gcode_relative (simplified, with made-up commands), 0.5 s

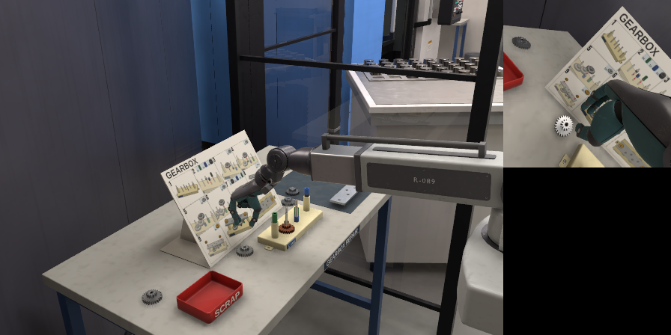R 732 49 107, 0 0 -100, 97 22 0, 28, tips 16 27 122, 24 69 123, 7 69 123, -9 31 77, -18 32 69. Base. Camera 22 999 778, 53 -75 -39, -82 -57 -3

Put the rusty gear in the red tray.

G91 G1 X-16.9 Y-41.2 Z39.4 A-0.2 B0.2 C-43.3 S27.5
M100 (little) -0.3 0.7 1.1
